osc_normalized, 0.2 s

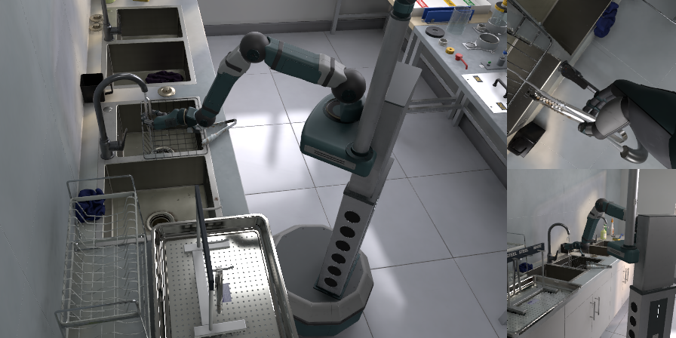R 745 213 166, 94 -30 -16, 30 95 -4, 19, tips 16 27 125, 24 60 126, 7 62 126. Base. Camera -214 1374 1376, 28 -65 -71, -89 -45 7

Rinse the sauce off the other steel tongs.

[0.000, 0.000, 0.000, 0.000, 0.000, 0.000, 0.92, 0.000, 0.000, 0.000, 0.000, 0.000, 0.000, 0.000, 0.000, 0.000, 0.000, 0.000, 0.000]
